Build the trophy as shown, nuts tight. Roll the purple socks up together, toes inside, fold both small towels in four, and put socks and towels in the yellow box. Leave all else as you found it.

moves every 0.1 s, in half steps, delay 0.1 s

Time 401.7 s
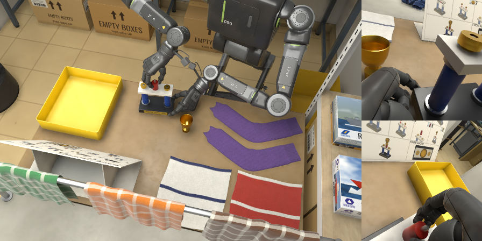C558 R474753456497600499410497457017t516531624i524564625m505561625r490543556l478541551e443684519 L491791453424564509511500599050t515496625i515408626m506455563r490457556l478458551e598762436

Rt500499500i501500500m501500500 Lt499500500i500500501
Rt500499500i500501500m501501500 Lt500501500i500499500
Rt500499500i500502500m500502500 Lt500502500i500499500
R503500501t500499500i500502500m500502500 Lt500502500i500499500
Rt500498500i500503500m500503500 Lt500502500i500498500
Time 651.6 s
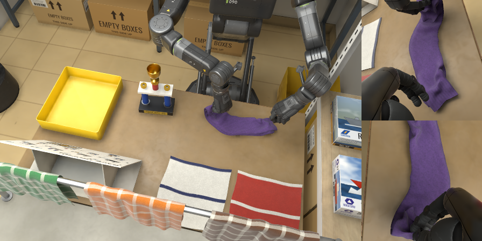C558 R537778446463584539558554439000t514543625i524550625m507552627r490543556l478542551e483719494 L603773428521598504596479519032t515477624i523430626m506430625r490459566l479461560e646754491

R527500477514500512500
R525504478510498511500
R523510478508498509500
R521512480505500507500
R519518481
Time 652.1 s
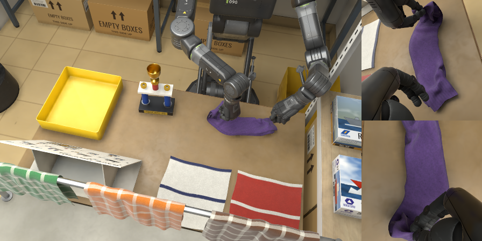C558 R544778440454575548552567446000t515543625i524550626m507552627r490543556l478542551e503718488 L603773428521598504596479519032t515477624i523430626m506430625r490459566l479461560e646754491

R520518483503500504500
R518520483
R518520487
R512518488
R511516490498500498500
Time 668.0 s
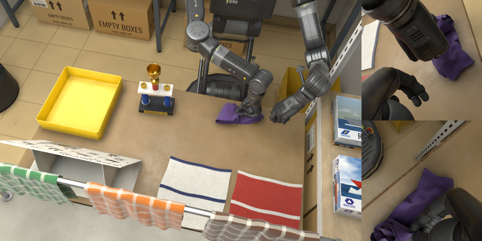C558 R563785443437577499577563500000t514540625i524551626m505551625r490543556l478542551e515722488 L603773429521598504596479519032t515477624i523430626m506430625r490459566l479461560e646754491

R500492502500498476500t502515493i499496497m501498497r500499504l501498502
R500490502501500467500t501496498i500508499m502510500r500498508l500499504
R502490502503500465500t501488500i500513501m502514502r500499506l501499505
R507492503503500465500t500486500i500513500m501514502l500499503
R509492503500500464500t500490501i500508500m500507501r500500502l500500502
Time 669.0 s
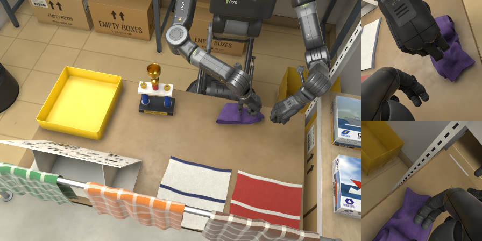C558 R569784443483599500599517501022t515528624i524565626m506565625r490541565l478540558e497730492 L603774429521598504596479519032t515477624i523430626m506430625r490459566l479461560e646754491

R512492502500500474500
R507486503500500478500l500499501
R501478504501500484500
R492470503500500488500
R488468502499500492500
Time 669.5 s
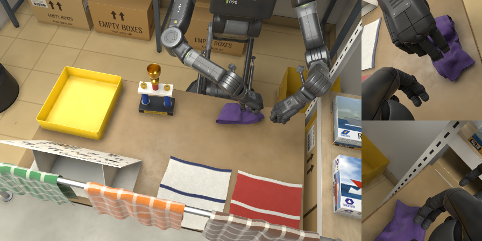C558 R572781443502600500600498501022t515528624i524565626m506565625r490540566l479539559e493735495 L603773429521598504596479519032t515477624i523430626m506430625r490459566l479461560e646754490

R492478501499500496500
hold
R498496502
hold
hold
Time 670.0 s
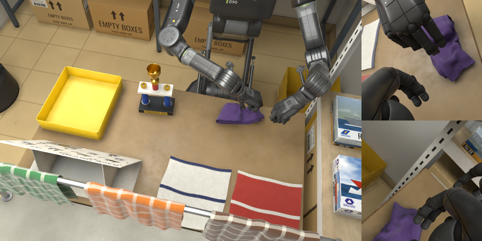C558 R571777443505600500600495501022t515528624i524565626m506565625r490540566l479539560e491734495 L603773429521598504596479519032t515477624i523430626m506430625r490459566l479461560e646754490

hold
R488490502t500498500i500503500m500503500
R476482502500500502500t500492500i500508500m500508500
R462474502t500491500i500509500m500509500
R452470506501504504500t500493500
R443476511501508504500e450482514
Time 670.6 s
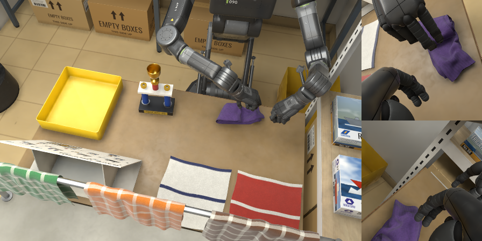C558 R567774443504600500600496501035t515522625i524572626m506572626r490540566l479539560e488733496 L603773429521598504596479519032t515477624i523430626m506430625r490459566l479461560e646754490

R440486516501512506500
R438494518501514506500
R438494518501516506500
R442496517501516506500
R446496515501514506500
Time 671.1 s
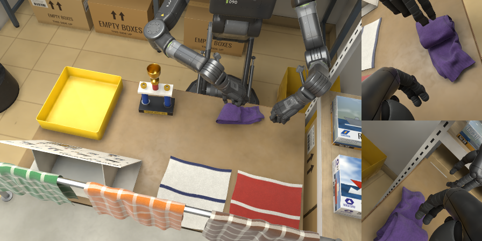C558 R553771447500600500600500491041t515519624i524575626m506575626r490540566l479539560e475730501 L603773429521598504596479519032t515477624i523430626m506430625r490459566l479461560e646754491

R459496513501510504500
R473496508500508502500
R489498506
hold
hold
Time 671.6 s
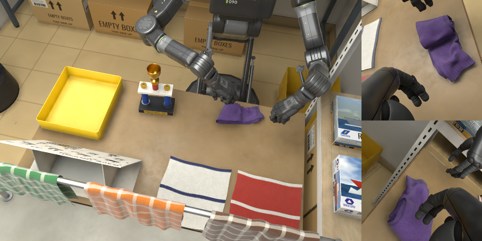C558 R543771449497600501598503482041t515519624i524575626m506575626r490540566l479539560e467730505 L603773429521598504596479519032t515477624i523430626m506430625r490459566l479461560e646754490

R500498502
Le476512502
Le454522503
L498498502e438526504
Le438522504
Le436518502
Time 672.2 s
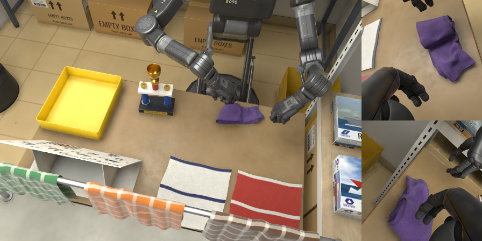C558 R543771449497600501598503482041t515519624i524575626m506575626r490540566l479539560e467730505 L603773428520598504596479519031t515477624i523430626m506430625r490459566l479461560e639758491

Le442512503
hold
hold
hold
R491494509500508500500 L493498507500502502500t500501500i500501500
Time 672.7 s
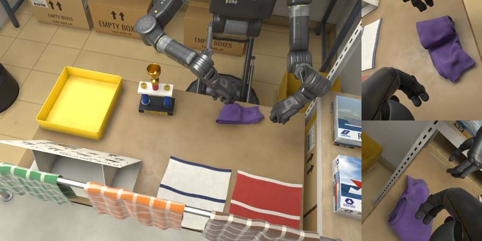C558 R543771449497600501598503482041t515519624i524575626m506575626r490540566l479539560e467730505 L603773429520598504596479519031t515477624i523430626m506430625r490459566l479461560e628760492

R483490519498516500500 L486498512501504504500t500496500i500503500m500502500r500500499l500500499
R470486529498526498500 L479500520499506506500t500499501i500501500m500501501r500501500l500499500e509508507
R463484536497532496500 L475500522499506506500t500496500i500503500m500502500l500500499e520508509
R460482541499536496500 L474502524499506506500t500501500i500499500m500499500l500500501e524510510
R462480541499538496500 L470502525499508508500m500499500e520508511
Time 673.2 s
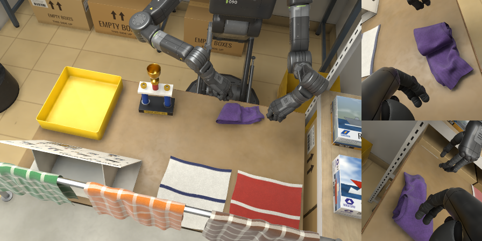C558 R538769454498600500594502467041t515519624i524575626m506575626r490540566l479539560e460729511 L599774431517598503597482516028t515475625i523432626m506432626r490460566l479461559e630762493

R462482539500538498500 L470504525498508511500t500501500m500499500r500499500e520510511
R464482538500536498500 L469508523498508511500e520508513
R464486538500536500500 L470512525500508510500e520510513
R464484538500538500500 L472514525500508510500e520508513
R463486536500538500500 L473516523500508510500e522508513
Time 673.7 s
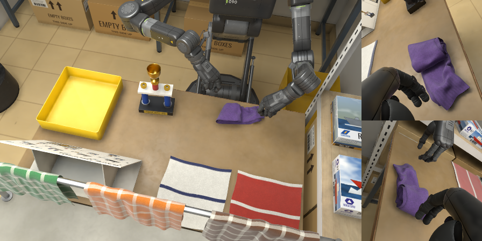C558 R529765463500600500579500438041t515519624i524575626m506575626r490540566l479539560e448726524 L591776437510599501599490509029t515475624i523431626m506431625r490460566l478461560e635764496

R463484536500536500500 L473518523500506510500e522508513
R463486536500536500500 L475518520500506510500e522506513
R463484536500536500500 L477518520500506510500e512510514
R465486534502536500500 L480516517499506508500
R469488531502532502500 L484514517499504506500
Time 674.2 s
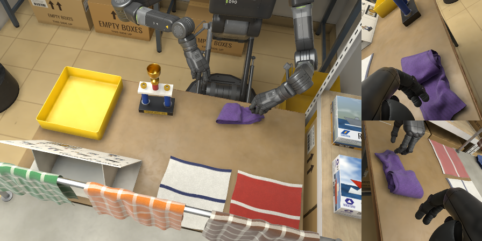C558 R519761472500600499555499417041t515519624i524575626m506575626r490540566l479539560e440723536 L584780442502600500600498504029t515475624i523431626m506431625r490460566l478461560e640766499

R476490524500524502500 L488508512499502504500
R484492517500516502500 L491506509501502504500
R493494509 L495502505
R499496504500502500500
hold
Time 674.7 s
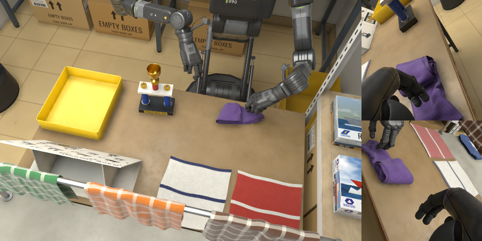C558 R514760477500600500538500408041t515519624i524575626m506575626r490540566l479539560e438721541 L581783445499600500600501501029t515475624i523431626m506431625r490460566l478461560e639768502

hold
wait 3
R504498499
hold
R504498501
hold
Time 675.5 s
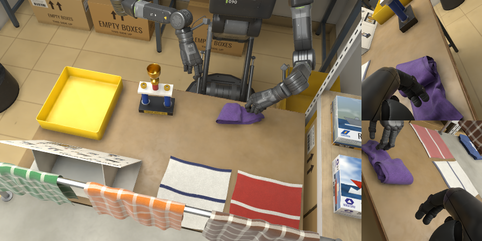C558 R514760477500600500538500408041t515519624i524575626m506575626r490540566l479539560e438721541 L581783445498600500600502501029t515475624i523431626m506431625r490460566l478461560e639768502

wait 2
L502504500
L504510497
L505516495
L505518493
L505520495
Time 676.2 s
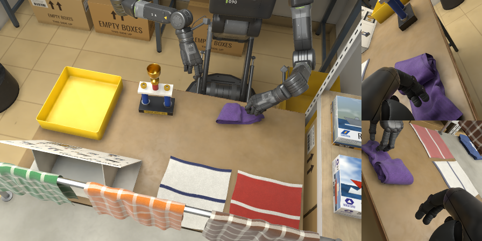C558 R514760477500600500539500408041t515519624i524575626m506575626r490540566l479539560e438721541 L581786444498600500600502501029t515475624i523431626m506431625r490460566l478461560e639769502

L504520497
L502518500
L502516502
L500510502
L502506502
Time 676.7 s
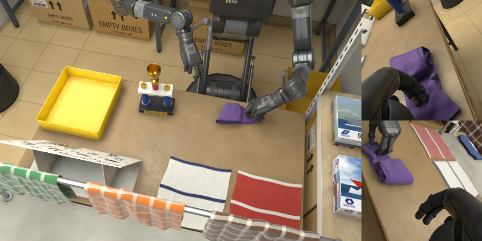C558 R514760477500600500539500408041t515519624i524575626m506575626r490540566l479539560e438721541 L582790443498600500600502501029t515475624i523431626m506431625r490460566l478461560e639770503

hold
Li501500500
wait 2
L500502500t500496500i500505500m500504500
L498502500
L496502501t500496500i500505500m500505500
L496502501t500496500i500506500m500505500
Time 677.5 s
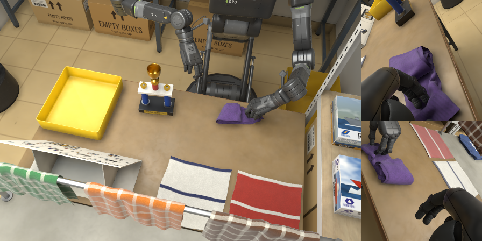C558 R514760477500600500539500408041t515519624i524575626m506575626r490540566l479539560e438721541 L581791443498600500600502501022t515472624i524435626m506435625r490460566l478461560e639770503

Lt500496500i500506500
L498502502t500496500i500506500m500505500
L498502502t500495500i500506500m500505500
L496502503t500495500i500507500m500505500
L496504501t500495500i500507500m500505500
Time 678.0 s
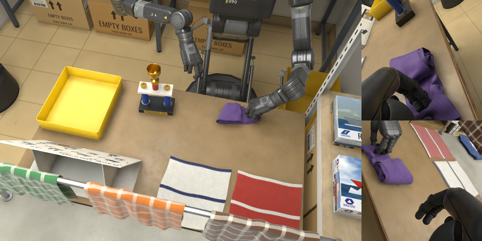C558 R514760477500600500539500408041t515519624i524575626m506575626r490540566l479539560e438721541 L580790443498600500600502501011t515468625i524443626m506441625r490460566l478461560e638770503

Lt500494500i499508499m500505500
L500504502t500493499i499508498m500505500
Lt500497499m500506500
Li499503499m500506499
Lm500507499
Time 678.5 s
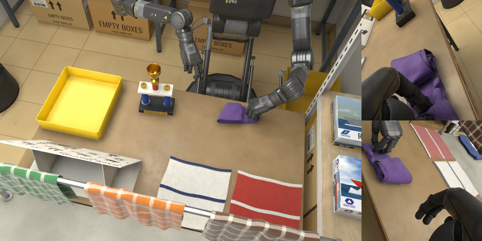C558 R514760477500600500539500408041t515519624i524575626m506575626r490540566l479539560e438721541 L579790443498600500600502501004t515468626i525450626m507447626r490460566l478461560e638770503

Lt501483495i498507497m499506496r500500499l501500499
Lt502471490i496512495m498511493r500500497l501500497
Lt504462483i495517492m498515490
Lm499514491r500500497l501500497
Lr500500497l501500497
hold
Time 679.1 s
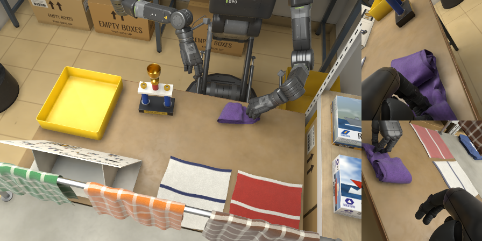C558 R514760477500600500539500408041t515519624i524575626m506575626r490540566l479539560e438721541 L579790443498600500600502501000t514465625i522450626m505450625r490460563l479461557e638770503

Lr500500497l500500498
L500500500500500498500l500500498
L500496500499500494500r500499497l500500498
L498488500500500490500l500499498
L496480501501500484500r500499498
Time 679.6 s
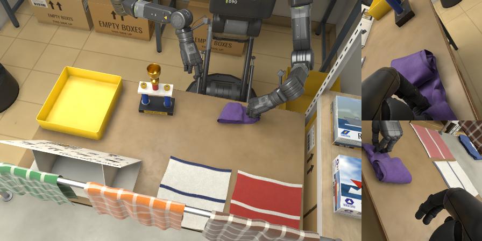C558 R514760477500600500539500408041t515519624i524575626m506575626r490540566l479539560e438721541 L579790443500600500600500501000t514465625i522449626m505450625r490460559l479460553e638769502

L494474501501500482500r500499498l500499499
L492474501499500480500i497518492l500499499
L490474502499500480500r499499499
L486476502499500480500m500514492r499499499l500499499
L484478501501500480500r500498499
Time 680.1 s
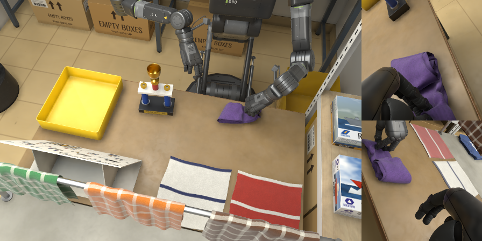C558 R514760477500600500539500408041t515519624i524575626m506575626r490540566l479539560e438721541 L578785443516599500599484501000t514465625i523451625m505450624r490458556l478459551e635765497

L484480501501500480500
L488482500501500482500m499514492r500499500e488472474
L490486502500500486500t504464483e497474478
R502498502 L496490501499500492500e501480484
L498494502
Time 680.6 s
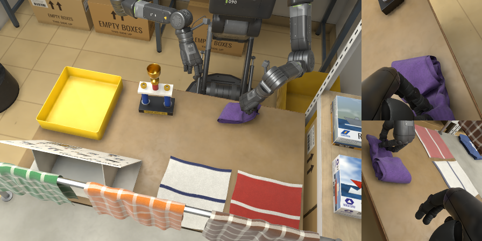C558 R514760477500600500539500408041t515519624i524575626m506575626r490540566l479539560e438721541 L575781443531595500595469501000t515465625i523452625m506451625r490457556l478458551e630759490

L500496502500500500500
hold
L502498502
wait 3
L504498501
hold
hold
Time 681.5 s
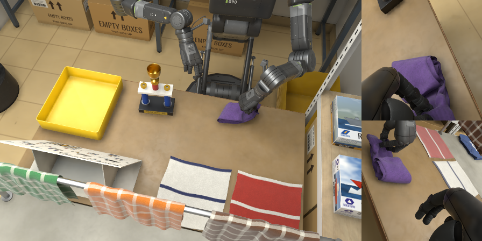C558 R514760477500600500539500408041t515519624i524575626m506575626r490540566l479539560e438721541 L574780443533595500595467501000t515465625i523452625m506451625r490457556l478458551e631758490

hold
L496498503499500494500
L488496502500500490500e490482485
L478492501499500484500e484466474
L472490502501500480500e479456467
L470490503500500476500e470454466
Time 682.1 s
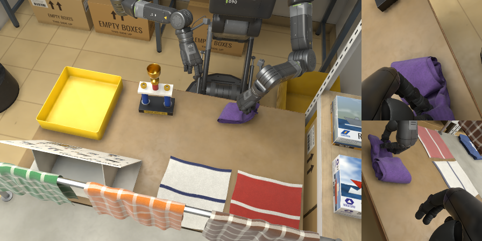C558 R514760477500600500539500408041t515519624i524575626m506575626r490540566l479539560e438721541 L572780443539592500592461501000t515465625i523452625m506451625r490457556l478458551e629754487

L470490501500500476500e465452469
L470492501500500478500e463452473
L472496500499500480500e462454478
L472502502499500482500e461464484
L472506502500500486500e460472490
